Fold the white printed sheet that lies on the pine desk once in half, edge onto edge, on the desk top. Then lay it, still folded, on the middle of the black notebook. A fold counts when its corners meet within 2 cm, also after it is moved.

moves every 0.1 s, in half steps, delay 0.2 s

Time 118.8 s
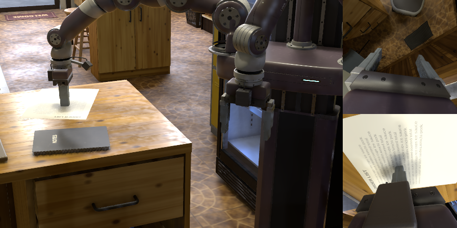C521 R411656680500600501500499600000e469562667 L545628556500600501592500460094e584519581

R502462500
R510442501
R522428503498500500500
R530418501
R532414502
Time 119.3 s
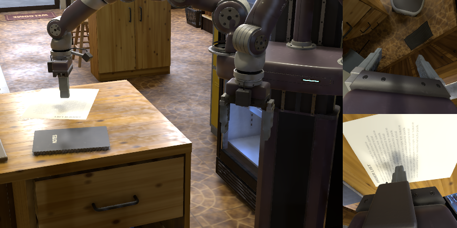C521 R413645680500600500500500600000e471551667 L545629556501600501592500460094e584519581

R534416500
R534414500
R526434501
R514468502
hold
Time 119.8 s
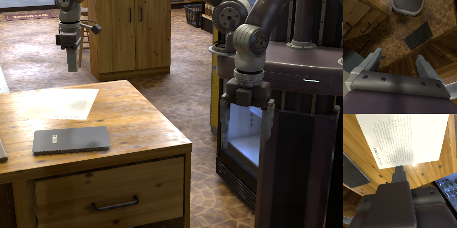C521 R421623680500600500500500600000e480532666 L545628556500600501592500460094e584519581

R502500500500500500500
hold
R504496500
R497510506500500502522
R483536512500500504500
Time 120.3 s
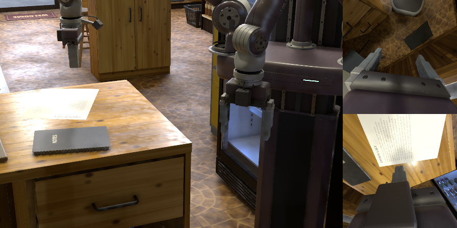C521 R421622680500600500500500600000e480532666 L545628556500600501592500460094e584519581

R472554519499502506531
R469560521501502508500
R469558521501500508522
R471556521501500508500
R472556519501502510519
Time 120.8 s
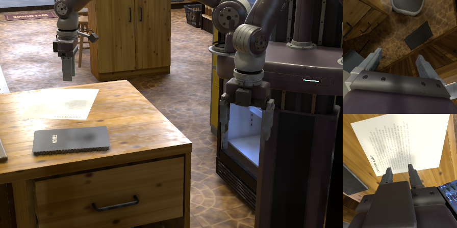C521 R415635684496600500501500600059e476541668 L545628556500600501592500460094e584519581

R474556517499502508500
R480552514499500506500
R489544509
R498534504
R502532502
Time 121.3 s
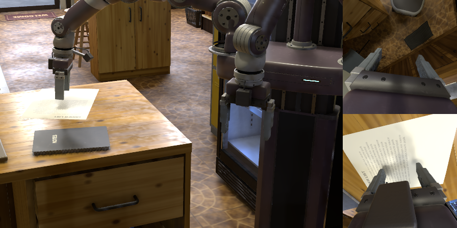C521 R407651688491600500501500600086e470559672 L545628556500600501592500460094e584519581

R508524501
R514508500500500500500
R526504499500500496500
R536504500499502492500
R542504501499502490500
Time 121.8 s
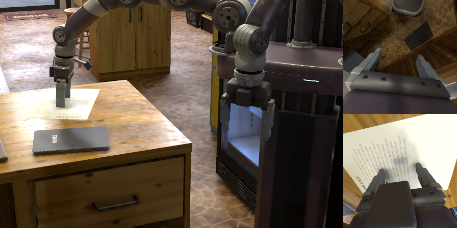C521 R409656688491600501501499600086e470561672 L545629556500600501592500460094e584519581

R544504499499500490500
R544504499499500492500
R540504499499500492500
R528504499501500494500
R514504500504500496500
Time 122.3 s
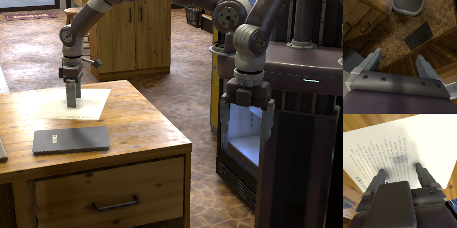C521 R419656688498600500502500600086e472555672 L545628556500600501592500460094e584519581

hold
R506504499504498498500
hold
hold
R506506501494500497500
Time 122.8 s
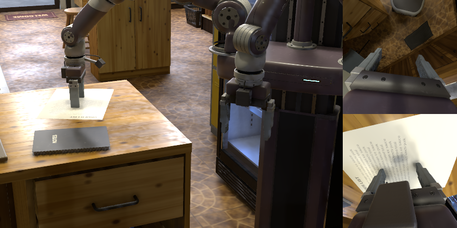C521 R420656688499600502501498600086e472555672 L545628556500600501592500460094e584519581

R506504501488500499500
hold
hold
hold
R504498498500500498500
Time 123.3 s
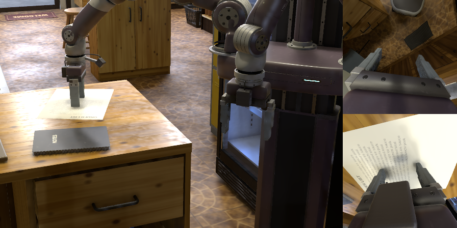C521 R421656688499600498501502600086e472555673 L545628556500600501592500460094e584519581

R502492498504500498500
R501490494
R503492490
R505498493
R504504496
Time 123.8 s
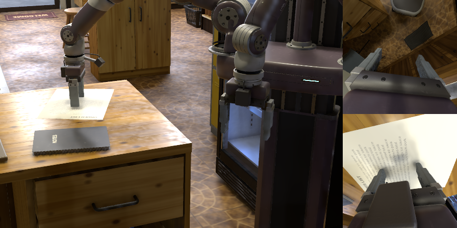C521 R420655687500600500501500600086e472554672 L545628556500600501592500460094e584519581

R502510500
R502512500
hold
hold
hold
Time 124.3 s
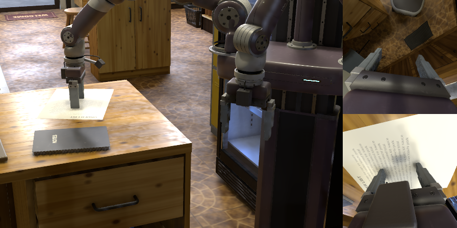C521 R420656687500600500501500600086e472555671 L545628556500600501592500460094e584519581

R504508500500500500497
hold
hold
hold
R504508500500500498494
hold
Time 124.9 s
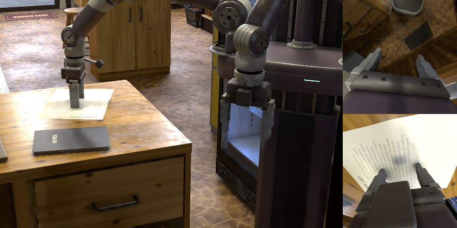C521 R420656687499600500501500600083e472555671 L545628556500600501592500460094e584519581

hold
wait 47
R504508500500500500490
hold
hold
hold
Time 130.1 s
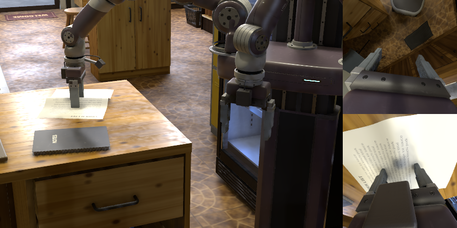C521 R420656687499600500501500600068e472555672 L545628556500600501592500460094e584519581

R504506498500500498490
hold
hold
R504506500500500500500
R504504500500500500490
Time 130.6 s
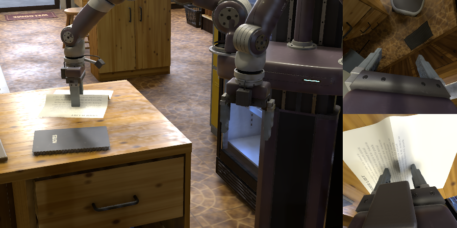C521 R420656687500600500501500600058e472555671 L545628556500600501592500460094e584519581

hold
hold
hold
R504504498500500500490
hold
R504504500
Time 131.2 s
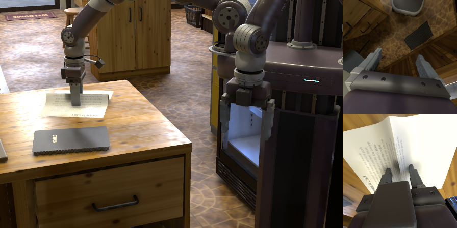C521 R420656687499600500501500600038e472555671 L545628556500600501592500460094e584519581

hold
R504504500500500498490
hold
hold
hold
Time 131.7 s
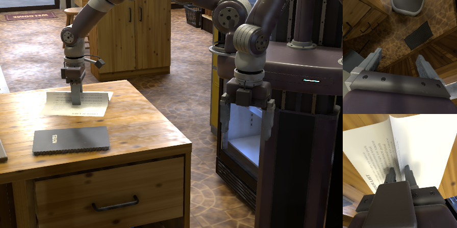C521 R420656687500600500501500600028e472555671 L545628556500600501592500460094e584519581

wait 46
R504504500500500500490
hold
hold
hold
R504502500500500500492
R504500500
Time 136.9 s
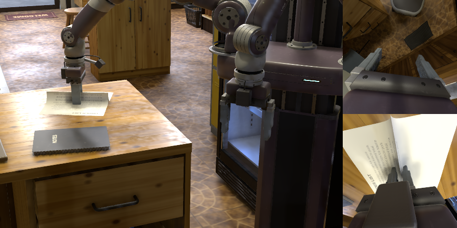C521 R420656687500600500501500600018e472555671 L545628556500600501592500460094e584519581

R504498500500500498495
R504496500500500498495
hold
R502496500
R502494500
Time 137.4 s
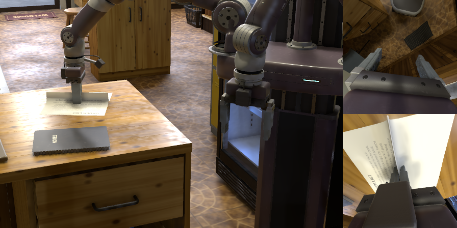C521 R421656687500600501501499600006e472555671 L545628556500600501592500460094e584519581

R502492500
R504482500
R504464500
R502446500
R502430500
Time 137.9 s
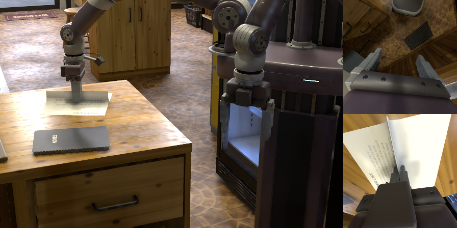C521 R421652687500600501501499600006e473551671 L545628556500600501592500460094e584519581

R502420500498500500500
R502414502
R504426502
R502448500500500500500
R502464500
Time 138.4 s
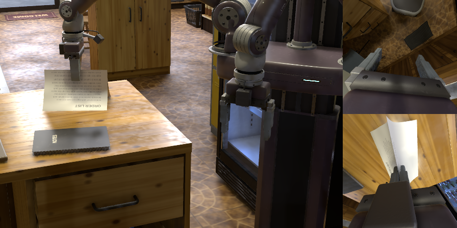C521 R421633687500600500501500600006e477541670 L545628556500600501592500460094e584519581

R502466500
R502466500
R504472500
R506484501
hold
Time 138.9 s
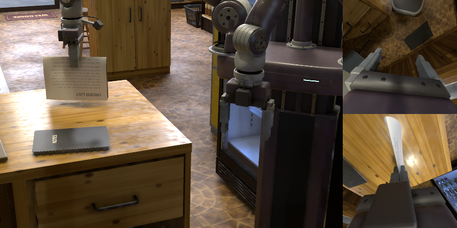C521 R421623687500600500501500600006e480533669 L545628556500600501592500460094e584519581

hold
Re494496501 Le498502500
hold
hold
hold
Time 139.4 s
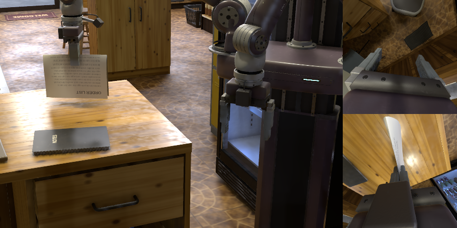C521 R421622687500600500501500600006e479532670 L545628556501600501592500460094e584519581

R519496478491512505500
R533496456483524508500
R542494448479528510500
R544496449477530509500
R542496450479530510500
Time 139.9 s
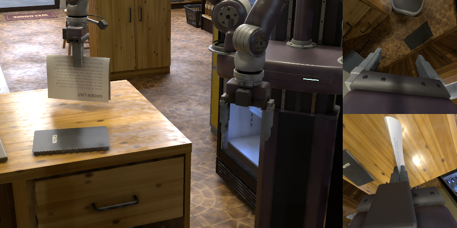C521 R426622679494599490515511598006e484525668 L545628556501600501592500460094e584519581

R540496450479528508500
R540496448477528507500
R542496448477530509500
R542496448477530509500
R542496448477528509500
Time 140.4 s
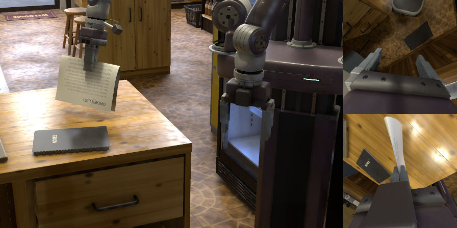C521 R437622665480595474539532586006e493517666 L545628556501600501592500460094e584519581

R540496450479528510500
R540496452479528510500
R541496454477528509500
R545500461477526509500
R550512484478520514500
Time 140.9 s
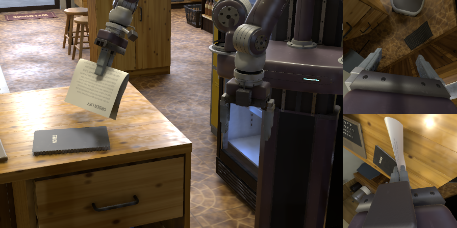C521 R447622651463586463556552565006e503513663 L545628556501600501592500460094e584519581

R555524510478514516500
R555530532482508514500
R555532547488502513500
R561532551e509528559
R562530553500500500500e513520558
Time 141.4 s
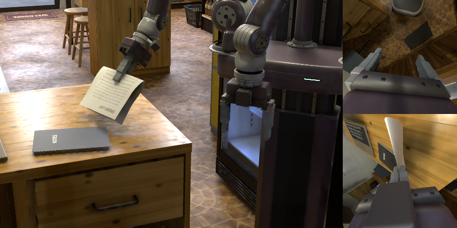C521 R461628655449573455555569548006e509520671 L545628556500600501592500460094e584519581

R561530551502500496500e516518550
R557534547505500494500e517520546
R553538544507500493500e513522544
R548540540507498491500
R540544535507498491500
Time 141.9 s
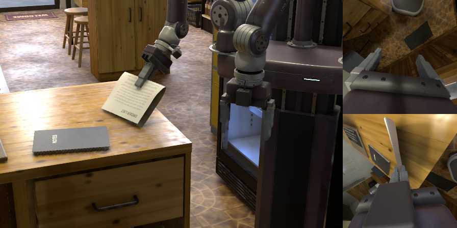C521 R477638668450575456556566549006e514527686 L545628556500600501592500460094e584519581

R533546530507500491500
R527546525507500493500
R524542519507500493500
R515524510
hold
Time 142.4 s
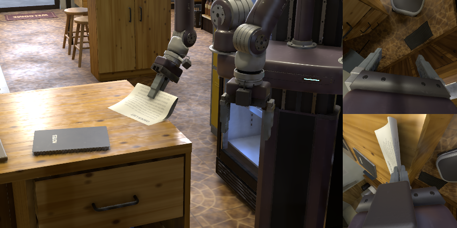C521 R485649675455580460560561553006e515534693 L545628556500600501592500460094e584519581

hold
hold
R506508505500500500505
R511518509500500500517
R513524510
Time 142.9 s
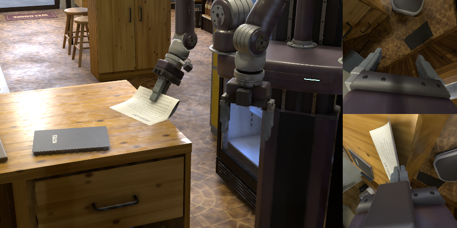C521 R486652676456581461561559554011e515537695 L545628556500600501592500460094e584519581

R513526508500500500512
R511524505
R509520505502500500512
R509514505
R509506505
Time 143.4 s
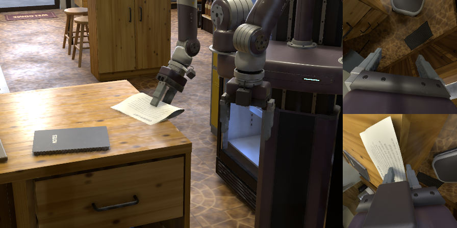C521 R489659679456581461560559554047e517544699 L545628556500600501592500460094e584519581

R506502505
hold
R502500500
hold
hold
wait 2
